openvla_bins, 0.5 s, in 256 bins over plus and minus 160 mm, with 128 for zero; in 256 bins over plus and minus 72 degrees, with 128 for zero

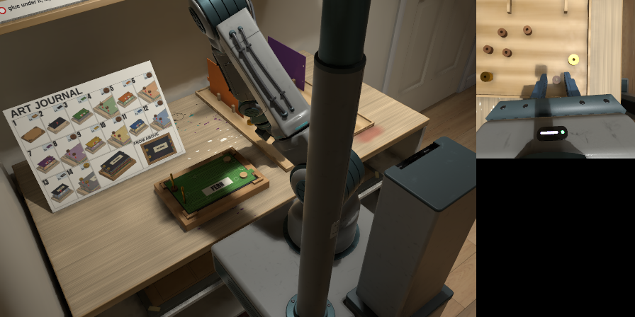R 133 -56 1282, 43 43 79, 64 48 -60, 34. Base. Camera 863, -5 -75 -66

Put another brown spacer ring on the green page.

129 143 140 128 128 128 78 128 128 128
